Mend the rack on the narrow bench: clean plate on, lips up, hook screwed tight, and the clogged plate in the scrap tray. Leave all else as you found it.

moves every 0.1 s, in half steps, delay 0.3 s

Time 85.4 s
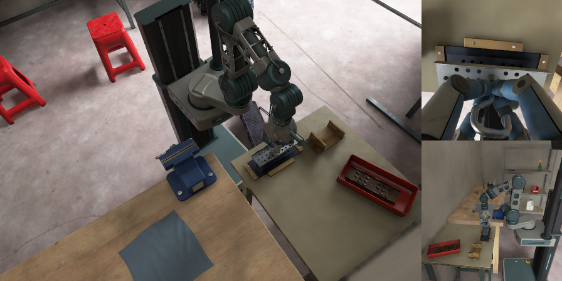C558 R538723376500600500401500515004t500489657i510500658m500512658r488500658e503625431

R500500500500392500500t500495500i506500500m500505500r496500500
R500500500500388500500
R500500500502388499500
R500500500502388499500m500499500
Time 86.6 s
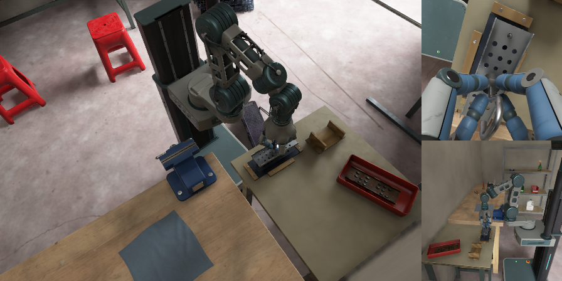C558 R538723377500600500532500405021t500480657i520500657m500520657r480500657e490626420

R500500500500388500500
R499500498500390500500
R500500500502390499500
R500500500502388499500
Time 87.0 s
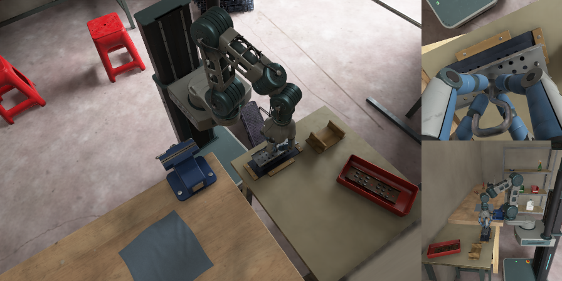C558 R538723377500600500590500457021t500480657i520500657m500520657r480500657e487626416

R500498500500388500500
R500500500500390500500
R498500501500390500500
R499500498500390500500t500504500i496500500m500496500r505500500
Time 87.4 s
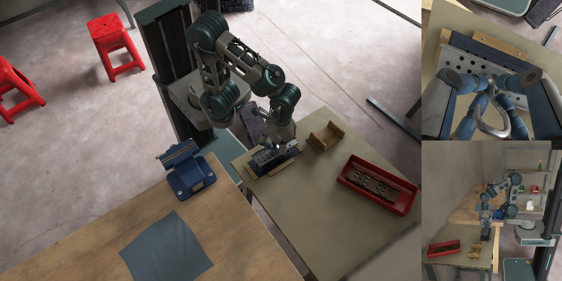C558 R538723376500600500593500536021t500480657i520500657m500520657r480500657e484625412

R500500500500388500500
R500500500500388500500t500504500i495500500m500496500r505500500
R500500500500390500500t500504500i495500500m500496500r505500500
R500500500500390500500t500504500i495500500m500496500r505500500
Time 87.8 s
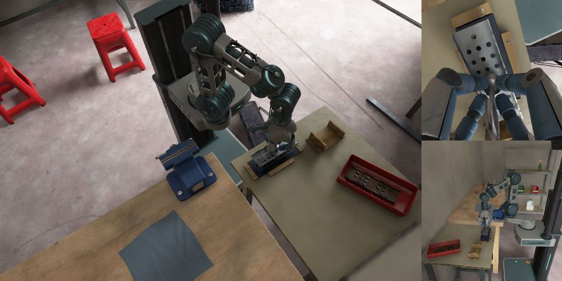C558 R538723376500600500539500592017t500482657i519500657m500518657r482500657e483625408

R500500500499388498500t500504500i495500500m500496500r505500500
R500498500501396497500t500504500i495500500m500495500r505500500
R498498501500434500500t500504500i495500500m500499500r501500499
R500500500500474500500t500505500i494500500m500500499r501500499
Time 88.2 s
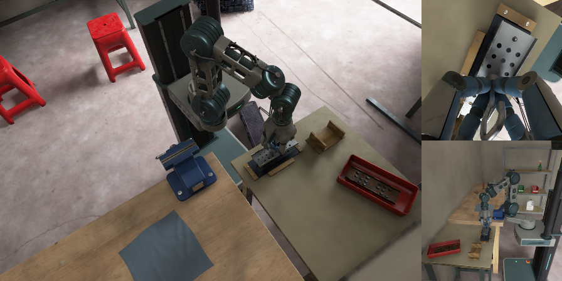C558 R538723377499600500461500592008t500487657i513500657m500514657r487500658e481625406

Rt500501499i497500498m500497498r504500498
Rt500511493i482500488m500480489r521500488
R500502500t500521485i467500475m500466477r536500475
Rt500522485i466500474m500466476r536500473
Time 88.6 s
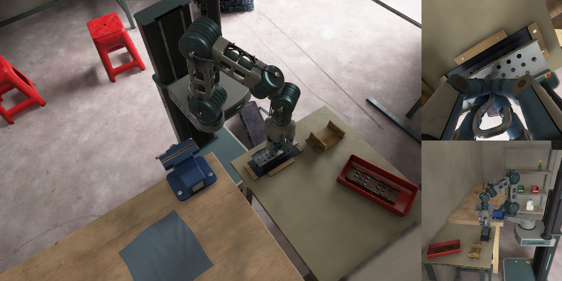C558 R538723376500600500428500569005t500489658i511500659m500513658r487500658e481625405

R500500500500508500500t500519488i470500478m500470479r533500477
R500500500500546500500
R500500500500586500500
R500500500500608500500t500520487i468500476m500468477r534500475
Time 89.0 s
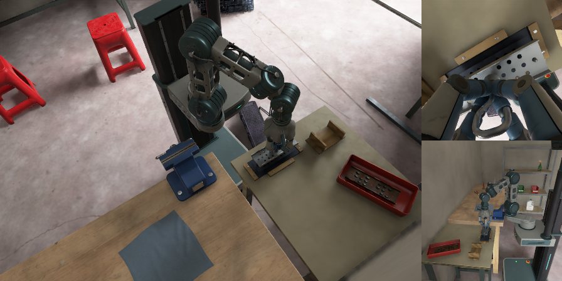C558 R538723376500600500428500570000t500491656i509500657m500510657r489500658e481625405

R500500500500612500500t500522485i465500472m500465473r538500471
R500500500500612500500t500525482i462500467m500462468r541500466
R500500500500612500500t500526481i460500465m500460466r542500464
R502500499501612502500
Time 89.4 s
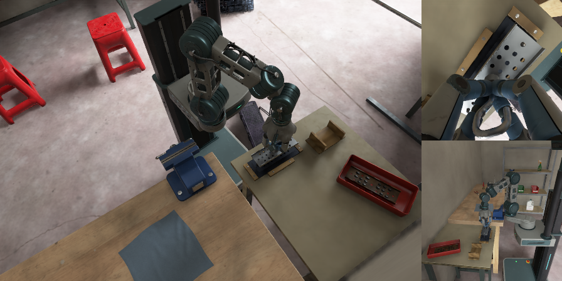C558 R538723376500600500481500598000t500491656i509500657m500510657r490500658e481625407

R502500499501612502500
R502500499500612500500
R502500499498612501500
R502500499500614500500
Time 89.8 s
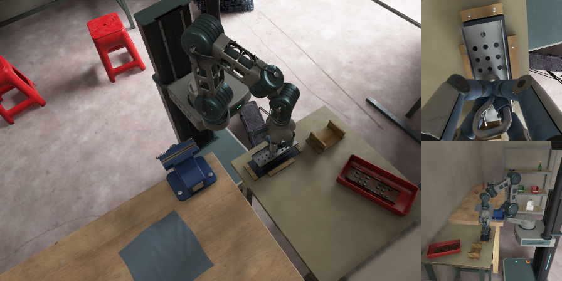C558 R538723377500600500558500581000t500491656i509500657m500510657r490500657e483625410

R502500499500614500500
R502500499500612500500
R503500498501612502500
R503500498500612500500
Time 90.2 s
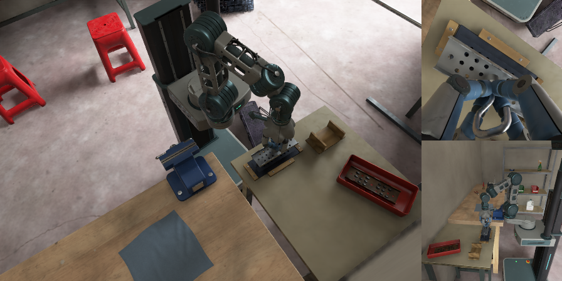C558 R538723377500600500599500513000t500491656i509500657m500510657r490500658e485626414

R501500497500612500500
R501500497500612500500
R501500497500612500500
R501500497499614498500
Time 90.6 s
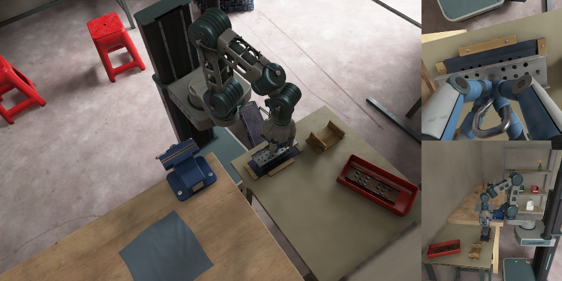C558 R538723377500600500578500438000t500491656i509500657m500510657r490500658e488626418

R501500497499614498500
R501500497500612500500
R501500497500612500500
R501500497500612500500
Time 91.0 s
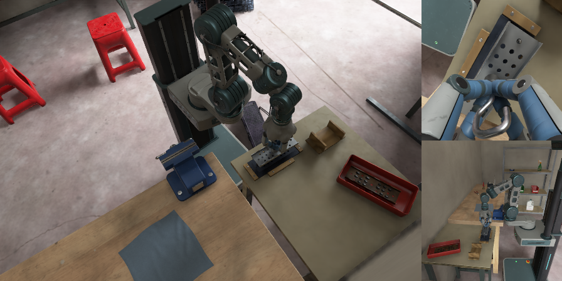C558 R538723377500600500508500400000t500491656i509500657m500510657r490500658e492626422

R499500498499612498500
R499500498499612498500
R499500498500612500500
R499500498500612500500
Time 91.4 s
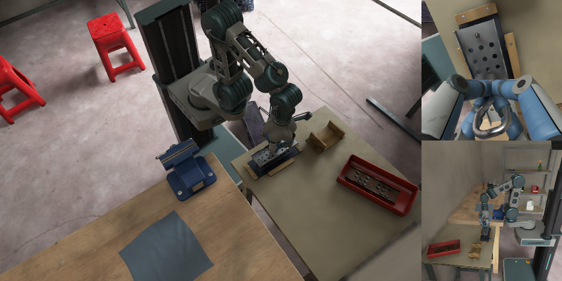C558 R538723377500600501434500425000t500491656i509500657m500510657r490500658e497626426

R499500498498604501500t500520487i469499476m499468476r534499475
R500500500498566501500t500507496i488500493m500488493r513500493
Rt500499500i501500500m500501500r499500500
R500500500500498500500t500497500i503500500m500503500r497500500
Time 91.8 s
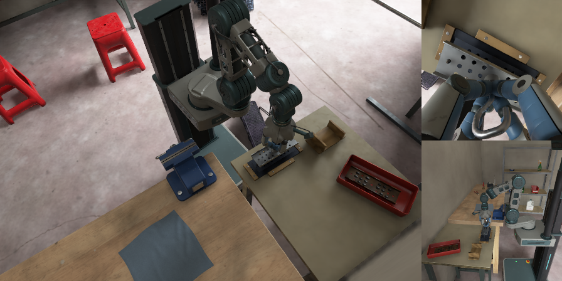C558 R538723377500600501400500496000t500491656i509500657m500510657r490500658e502626430

R500500500500486500500t500495500i505500500m500505500r495500500
R500500500500450500500t500484500i517500500m500516500r484500499e485500491
R500500500500414500500i516500500m500516500
R497500499500394500500t500490501i511500500m500510500r490500500
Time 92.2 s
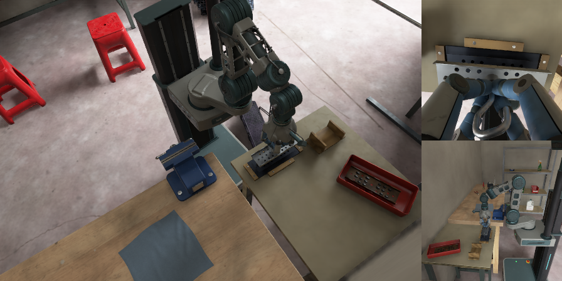C558 R538723377500600500401500513006t500488657i512500657m500513657r487500658e503626430

R499500498500388500500
R500500500500388500500
R500500500502390499500
R500500500502390499500
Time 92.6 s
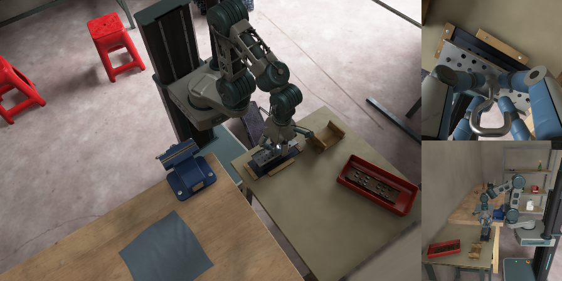C558 R538723377499600500411500454034t500474657i526500657m500527657r473500658e498626427

R500500500500388500500
R500500500500388500500
R500500500500390500500
R499500498502390499500
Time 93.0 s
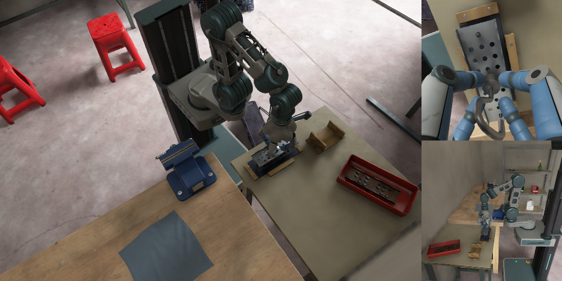C558 R538723376500600500472500404034t500474658i526500657m500527657r473500658e494626423

R499500498502390499500
R500500500500390500500
R500500500500390500500
R500500500500390500500
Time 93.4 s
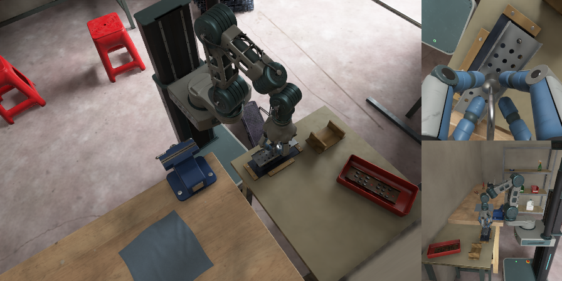C558 R538724376500600500550500413034t500474658i526500657m500527657r473500658e490626419

R499500498500390500500
R500500500500388500500
R498500501500388500500
R500500500500390500500
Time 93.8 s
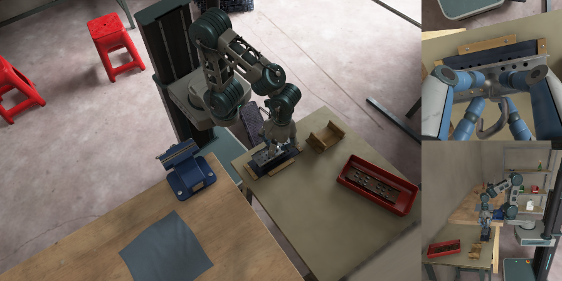C558 R538724376500600500597500475034t500474658i526500657m500527657r473500658e486626414

R500500500500390500500
R500500500500390500500
R500500500500390500500
R500500500500390500500
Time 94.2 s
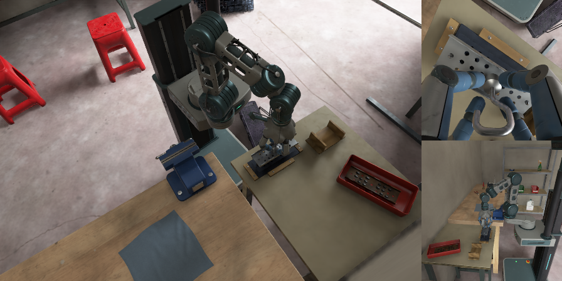C558 R538724376500600500585500553034t500474658i526500657m500527657r473500658e484625411

R500500500500388500500
R500500500500388500500
R500498500500396500500
R498498501500434500500
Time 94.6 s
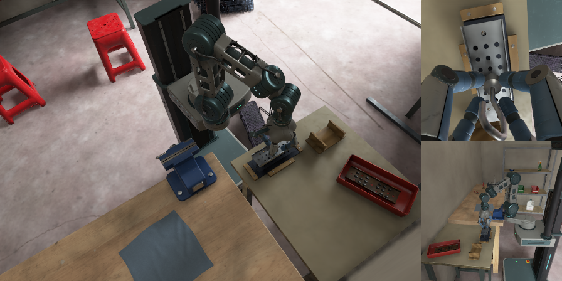C558 R538724377500600500521500598034t500474658i526500657m500527657r473500658e482625407

R500500500
hold
hold
hold
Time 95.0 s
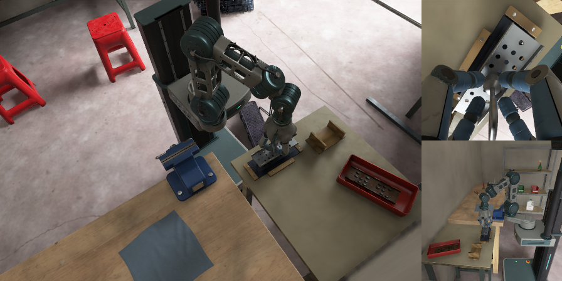C558 R538723377499600500462500593034t500474658i526500657m500527657r473500658e482625406

R498478501499504498500
R498456501500508500500t500505500i495500500m500496500r506500500
R500446500500512500500
R500454500500512500500t500505500m500496500r506500500
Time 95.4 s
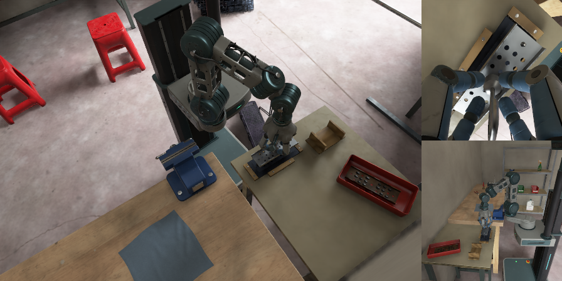C558 R538723377500600500463500593034t500474658i526500657m500527657r473500658e481625407

R500472500500514500500t500505500i495500500m500496500r506500500
R500488500501516502500t500505500i495500500m500496500r506500500
R502498499501516502500t500505500i495500500m500496500r506500500
R502502499500522500500t500505500i495500500m500496500r506500499
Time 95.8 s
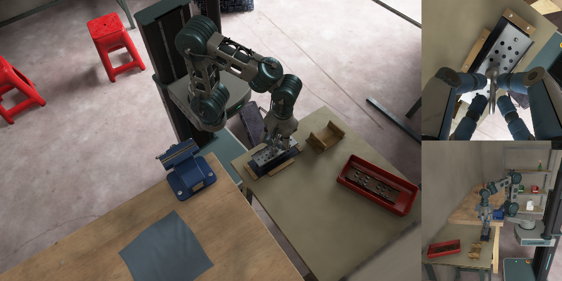C558 R538713377500600499470501595025t500479658i522500657m500523657r479500658e477625409

R500500500500552500500t500506500i495500500m500496500r506500499
R500500500500584500500t500506500i495500500m500501500r506500500
R500502500500602500500t500507499i495500500m500501500r505500500
R500500500500606500500t500507499i494500500r505500500
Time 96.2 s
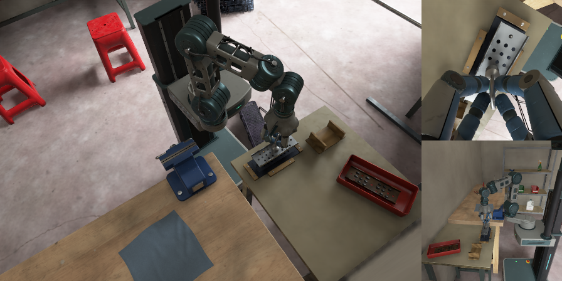C558 R538713376500600500486500599016t500484658i516500658m500520658r486500658e478625409

R500500500500606500500t500507499i494500500r505500500
R500500500500606500500i493500499r505500499
R498500501500606500500t500509495i490500495m500491496r511500494
R498500501500606500500t500520487i476500483m500474485r527500481
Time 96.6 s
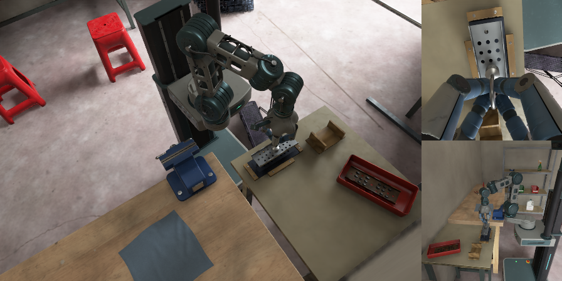C558 R538713376500600500555500583013t500489659i512500658m500520658r490500658e479626412

R500500500500606500500t500529478i465500469m500461472r540500466
R499500498500606500500t500532476i462500466m500462471r544500462
R499498498500606500500r543500462
R500498500500608500500m500466473
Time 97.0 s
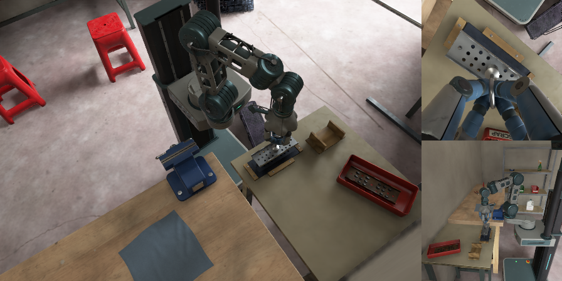C558 R538713377500600500598500522003t500491658i506500656m500513654r491500658e481626416

R500498500500608500500
R500498500502606499500
R500498500502606499500
R500498500500606500500
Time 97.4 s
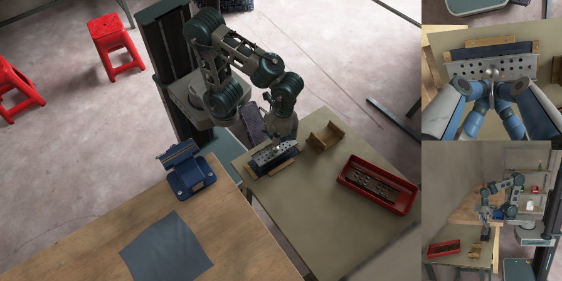C558 R538713377500600499585500447000t500492658i505500655m500511654r492500658e484626420

R500498500500606500500
R500498500500606500500
R500498500500606500500
R502498499500604500500
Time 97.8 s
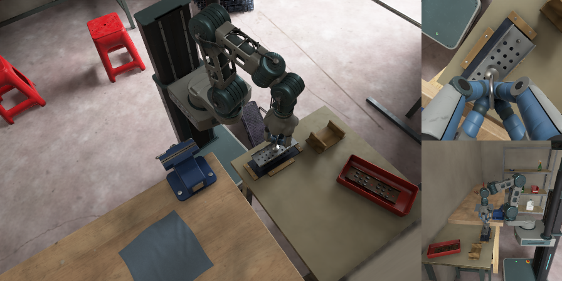C558 R538713377500600500525500403000t500492658i505500655m500511654r492500658e489627424

R502498499497596499500
R502498499497586499500
R502498499500574500500
R502498499500562500500
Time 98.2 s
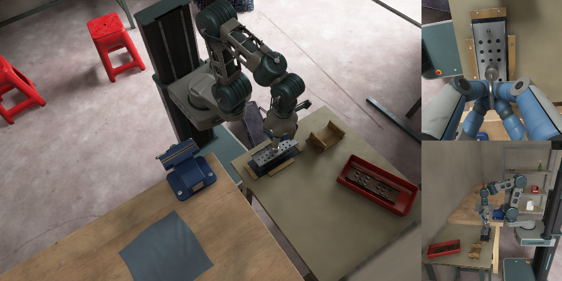C558 R538713377500600501452501412000t500492658i505500655m500511654r492500658e493626428

R502498499498548501500e503500505
R502498499497538499500
R502500499499522498500
hold
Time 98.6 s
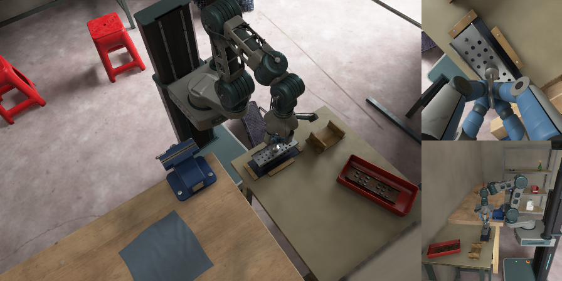C558 R538713377500600501416500446000t500492658i505500655m500511654r492500658e496626431

R504500500498504501500
hold
hold
hold
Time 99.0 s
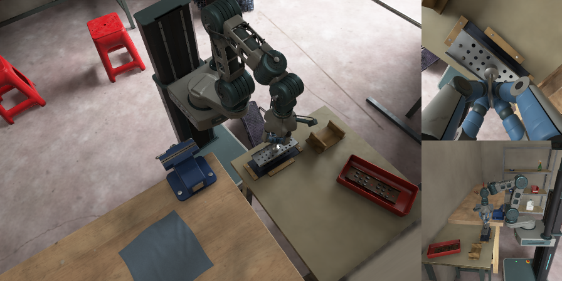C558 R538713377500600501410501456000t500492658i505500655m500511654r492500658e496626431

R503500501500512500500
R503500501500520500500
R504500500498524501500
R504500500498524501500
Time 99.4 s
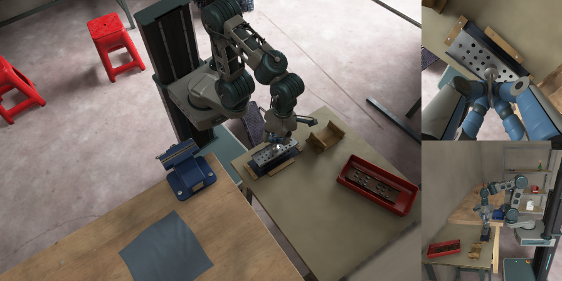C558 R538713377500600500410500456000t500492658i505500655m500511654r492500658e496626431

hold
R503500498497510499500
hold
hold
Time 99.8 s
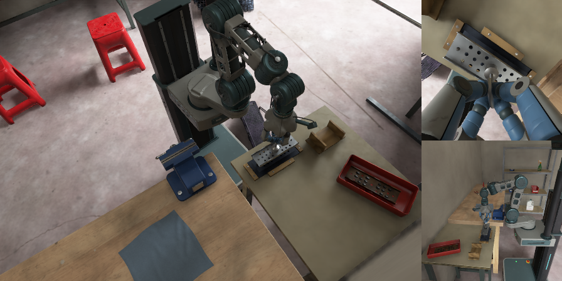C558 R538713377500600501405500468000t500492658i505500655m500511654r492500658e497626431

R504500500500498500500t500530478i464500468m500467473r542500463
R504500500500492500500t500516488i479500482m500480485r527500478
R504500500498488501500t500487498i512500498m500509499r493500495
R504498500498488501500t500465502i536500502m500531504r470500500
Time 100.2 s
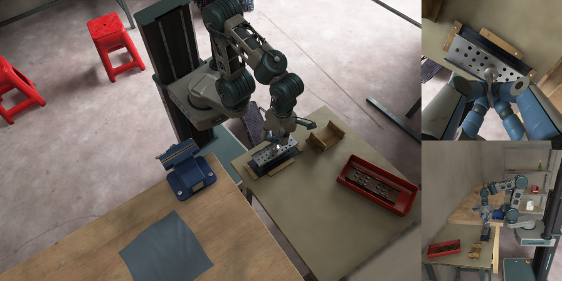C558 R538713377500600500405500469000t500492658i505500655m500511654r492500658e497626431

R504480500t500466501i534500503m500534504r470500501
R504464500500496500500t500470501i531500503m500532503r467500502
R501454502t500488499i515500501m500514501r483500501
R499450503500500500500t500496500m500503500r492500500
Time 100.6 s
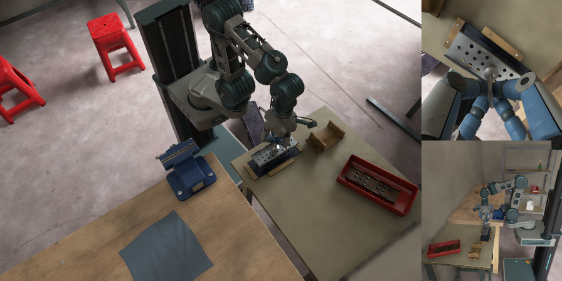C558 R538712377500600500408500461034t500473658i522500656m500526656r478500656e496627431

R500440500t500500501
R500432500
R500438500t500501500
R500450500
